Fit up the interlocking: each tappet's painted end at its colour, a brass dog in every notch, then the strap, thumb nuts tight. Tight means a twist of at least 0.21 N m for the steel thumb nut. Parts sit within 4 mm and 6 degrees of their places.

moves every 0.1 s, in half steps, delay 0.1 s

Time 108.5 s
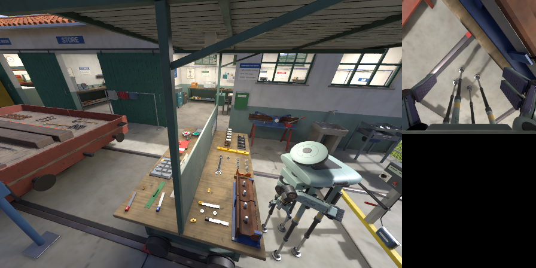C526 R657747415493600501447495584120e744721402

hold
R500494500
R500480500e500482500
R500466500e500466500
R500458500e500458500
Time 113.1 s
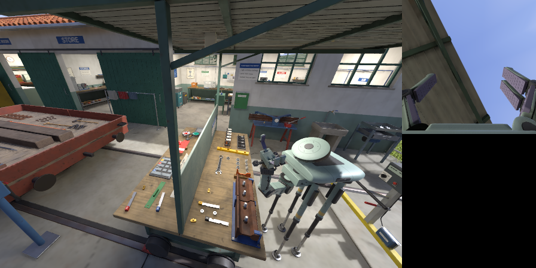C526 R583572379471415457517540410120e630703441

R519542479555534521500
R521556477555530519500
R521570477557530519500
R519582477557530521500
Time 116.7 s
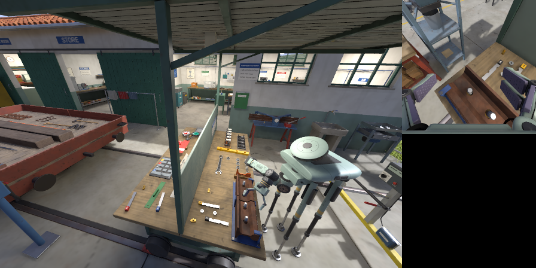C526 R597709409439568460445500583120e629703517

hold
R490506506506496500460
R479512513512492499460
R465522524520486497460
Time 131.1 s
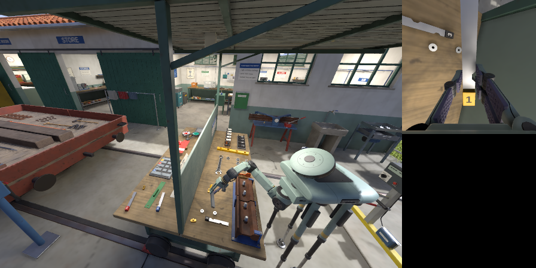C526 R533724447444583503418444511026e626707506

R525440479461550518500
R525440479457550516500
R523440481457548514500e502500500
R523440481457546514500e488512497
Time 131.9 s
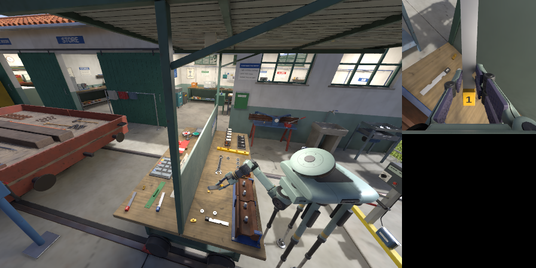C526 R544699438429571500467468589026e628702504

R523446481454540508500
R519450483458536508500
R515460487468526505500
R512474493480516503500
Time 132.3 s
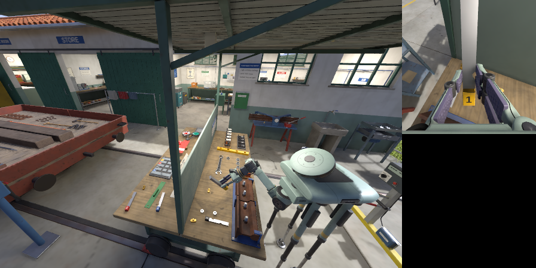C526 R548689434426568498494496600026e628698502

R506486498490508502500
hold
hold
R502498500500498504500
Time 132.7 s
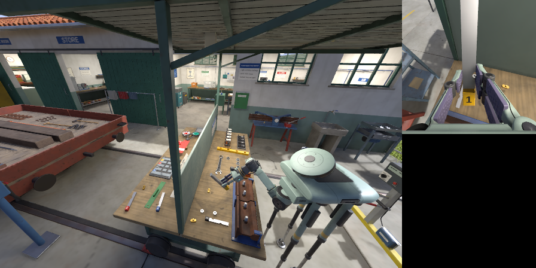C526 R548688434426567498497500600026e628697501

hold
R502496500
hold
hold
hold
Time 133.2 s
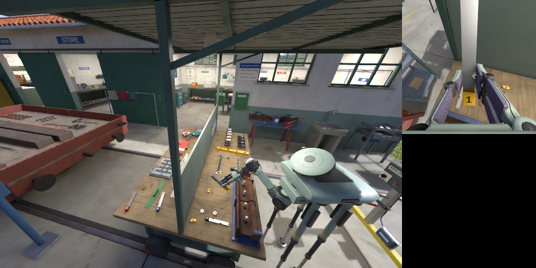C526 R548688434425567497497500600026e629697502

R502494500
hold
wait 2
B498498498
B494495490
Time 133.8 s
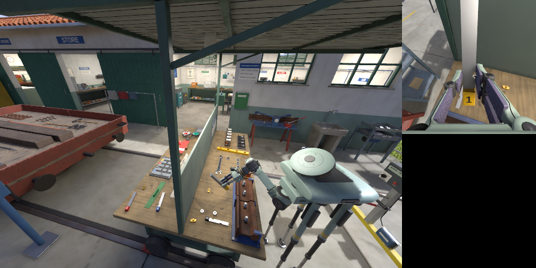C526 R548688434425567498497500600026e629697502

B487490479
B480484468
B474479458
B468475449
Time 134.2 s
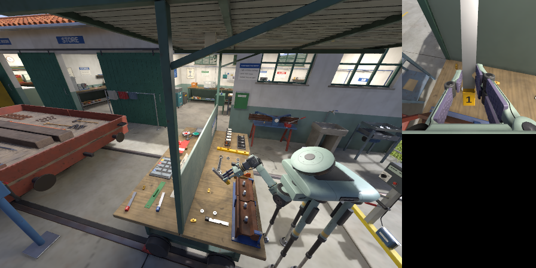C526 R557688457426567504506500600026e643697517

B463472441
B459470435
B456467429
B454466427
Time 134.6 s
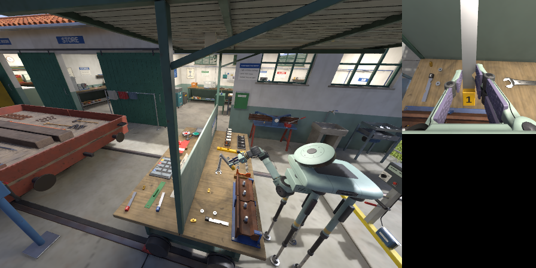C526 R581688504428567519525500597026e678697546

B453465425
B451465423
B454466427
B455467429
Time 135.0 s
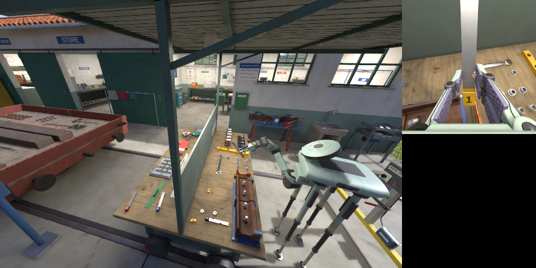C526 R621688551434567534546500589026e725697571

B458469434
B462472439
B468476448
B473479455
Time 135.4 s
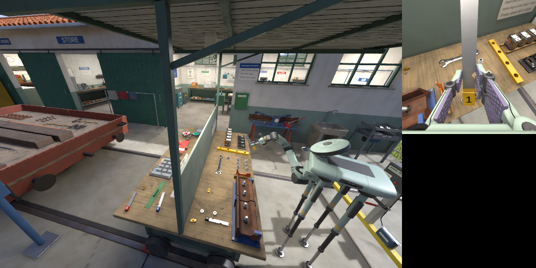C526 R661687582441566546562500578026e766697582

B479483466
B486488476
B492493486
B499498495
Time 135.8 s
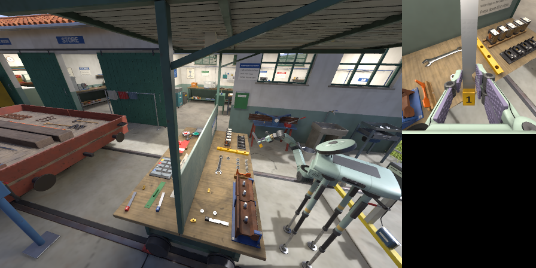C526 R680687593445566551568500573026e785697585

B504499499
B508497497
B511494493
B516491490
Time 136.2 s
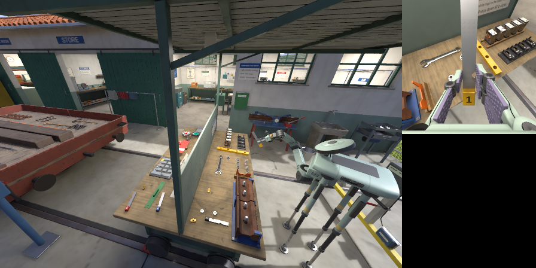C526 R679687597446567552569500572026e784697588

B520489489
B524487487
B527486484
B531484482
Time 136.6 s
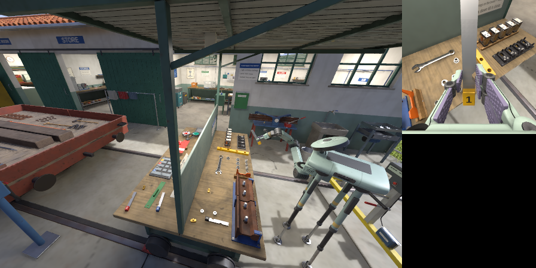C526 R681687614448567554572500570026e786697600

B535482480
B539480478
B541478477
B544476475
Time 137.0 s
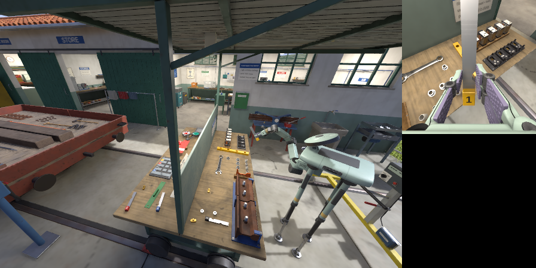C526 R685688640452567557576500565026e788697619

B548475473
B550474471
B552472470
B556470468
